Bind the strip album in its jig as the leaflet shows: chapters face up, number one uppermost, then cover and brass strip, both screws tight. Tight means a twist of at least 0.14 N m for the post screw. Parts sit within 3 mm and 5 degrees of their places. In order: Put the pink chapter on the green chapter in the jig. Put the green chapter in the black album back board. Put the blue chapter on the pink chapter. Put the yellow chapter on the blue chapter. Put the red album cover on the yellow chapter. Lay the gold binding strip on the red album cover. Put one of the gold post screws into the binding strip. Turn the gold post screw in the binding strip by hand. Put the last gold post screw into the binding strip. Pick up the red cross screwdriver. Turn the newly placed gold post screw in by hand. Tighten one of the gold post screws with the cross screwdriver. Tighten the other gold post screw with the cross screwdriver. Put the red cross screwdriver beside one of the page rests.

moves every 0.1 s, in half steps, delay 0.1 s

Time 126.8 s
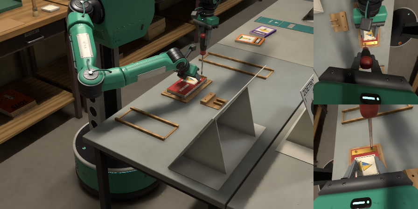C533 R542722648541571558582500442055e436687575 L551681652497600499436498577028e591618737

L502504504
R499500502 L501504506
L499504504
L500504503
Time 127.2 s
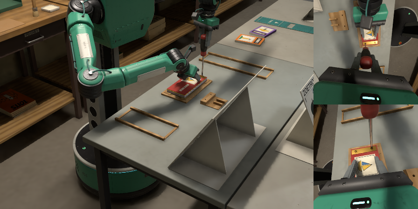C533 R542722648541570558582500442055e436687575 L552682652497600499436498577028e591619738

hold
hold
hold
L497500500501546498500e501504493
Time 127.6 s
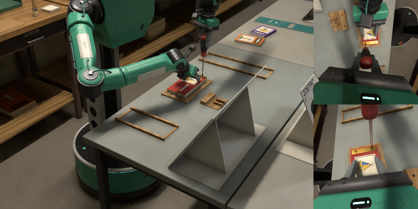C533 R542722648541570558582500442055e436687575 L552683652497600499436499577028e591619738

L497502500501592498500
L500502500503612500500
L500504500503612500500e506526489
L500504500501612498500
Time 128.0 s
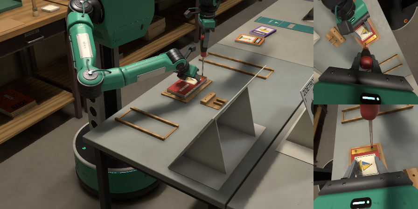C533 R542722648541570558582500442055e436687575 L552683652497600502494498600028e592622737

L499504502501614498500
L502504501500614500500e503520493
L502502501500612500500
L500502500501612498500
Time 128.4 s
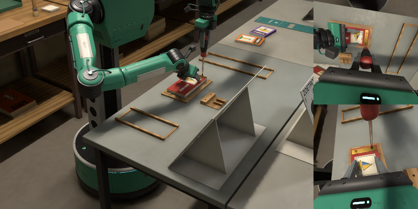C533 R542722648541570558582500442055e436687575 L552683652499600503569499572028e593626735

L498502499500612497500e502516491
L500502500500614497500
L500502500498614499500
L500502500498612499500e503516500
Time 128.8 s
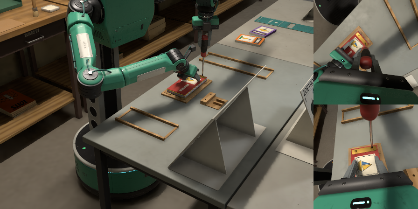C533 R542722648541570558582500442055e436687575 L552683652501600503600499498028e593629734

L498502499498612499500
L497502500498612499500
L497502500498606499500e505516504
L500502500497568500500
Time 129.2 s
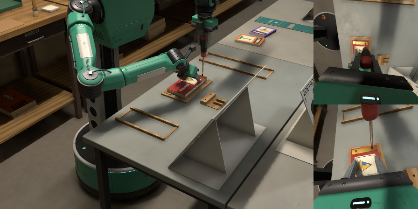C533 R542722648541570558582500442055e436687575 L552683652503600502567499426028e594632733

L500502500497526500500
hold
hold
L498502499498544499500
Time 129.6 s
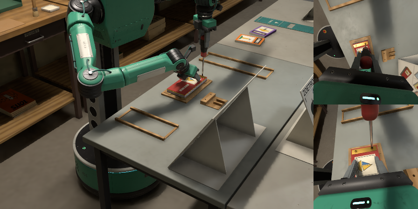C533 R542722648541570558582500442055e436687575 L552683652503600501550500413028e594633734

L497502500498584499500
L499502502497566500500
L500502500497526500500
hold
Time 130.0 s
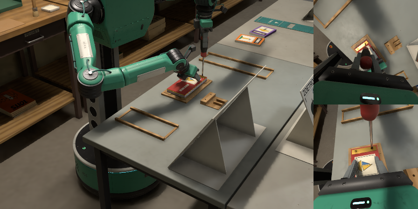C533 R542722648541570558582500442055e436687575 L552683652503600500511499401028e594635734

hold
L498502499497546500500e502504507
L499502502497584500500
L499502502497566500500
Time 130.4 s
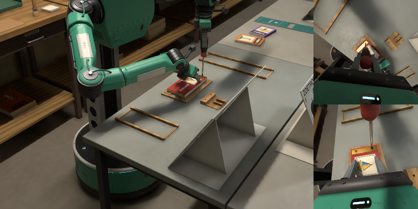C533 R542722648541570558582500442055e436687575 L552683652503600499481500402028e594636735

hold
hold
hold
L498502499499546502500
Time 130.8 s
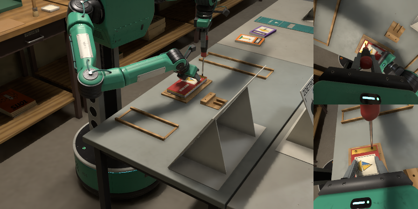C533 R542722648541570558582500442055e436687575 L552683652502600499470499405028e595636735

L497502500499586502500
L497502500499566502500e503510505
L497502500497526500500
hold
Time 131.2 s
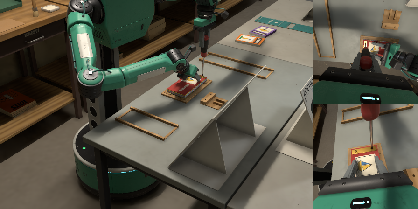C533 R542722648541571558582500442055e436687575 L552683652501600498435499424028e595638735

hold
L497502500499514502500
L497502500499524502500
L497502500499518502500
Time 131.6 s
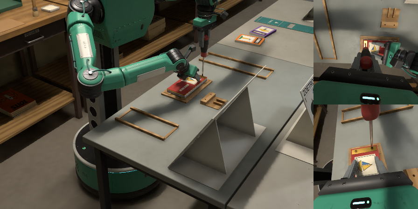C533 R542722648541570558582500442055e436687575 L552683652501600498430499429028e595638735

hold
hold
L497502500499514502500
L497502500499526502500
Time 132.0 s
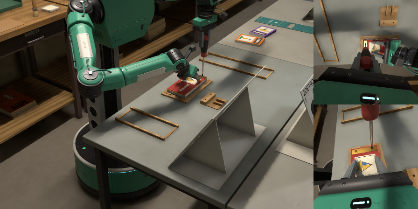C533 R542722648541570558582500442055e436687575 L552683652501600498426499433028e595638735

L497502500499520502500
hold
hold
L496502502499492502500
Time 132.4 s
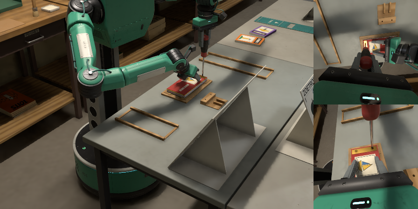C533 R542722648541570558582500442055e436687575 L552683652501600498421499439028e595639735

L496500499499478502500
L496490499499482502500
L494480501499484502500
L492478504496454502500e497482503
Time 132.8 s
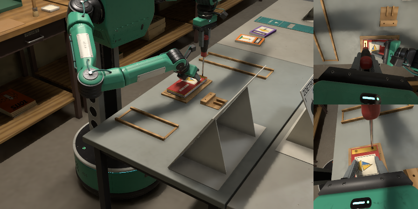C533 R542722648541570558582500442055e436687575 L552682652501600498428499430028e595638735

L491482508499416502500e496476499
L489484507500396500500e495474496
L489486507500392500500e495478493
L489486507500392500500e495480496
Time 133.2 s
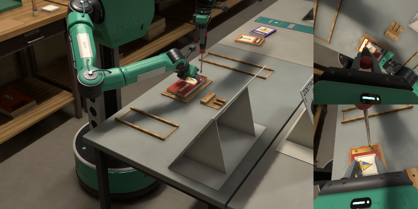C533 R542722648541570558582500442055e436687575 L550679653502600498481499402028e594634735

L489486507499390502500e496478499
L489488507499390502500e494476498
L491490508500392500500e496478499
L490494510500392500500e494480498
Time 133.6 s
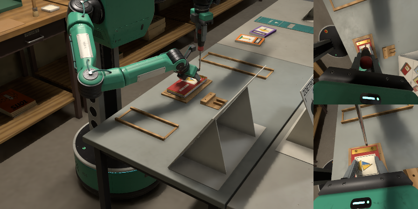C533 R542722648541570558582500442055e436687575 L548677654503600500557499418028e593629735

L489496507500392500500e496482499
L489498507499392502500e496482502
L491498508499392502500e496484502
L490498510500390500500e495480503
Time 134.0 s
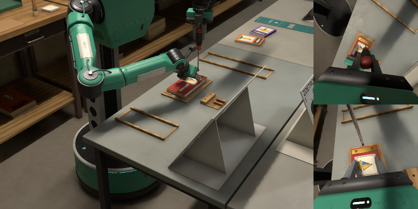C533 R542722648541570558582500442055e436687575 L546677656502600502598499483028e592624735

L490498510500390500500e495478506
L490496510498392499500e495478506
L490496510499392502500e495480509
L488498508499392502500e495480509
